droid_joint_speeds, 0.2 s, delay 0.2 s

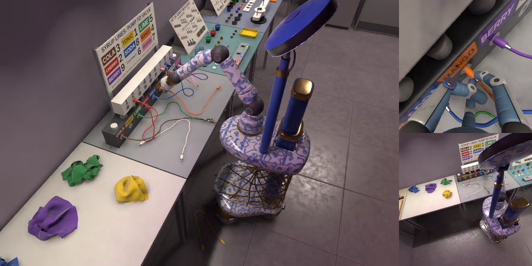R joints 13 37 15 99 -89 24 -114, 700 -92 931, 64 -31 -70, -77 -26 -58, 38, tips 0 28 103, 7 24 148, -12 24 148. Torso joints 497. Base. Camera -143 1226 2169, 27 -62 -74, -92 -39 -1

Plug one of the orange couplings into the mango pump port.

[0.01, -0.09, -0.04, 0.25, -0.39, -0.03, 0.43, 0.89, 0.000, 0.000, 0.000, -0.001, 0.007, 0.002, -0.001, 0.007, 0.001, 0.000, 0.002, 0.000, 0.00]
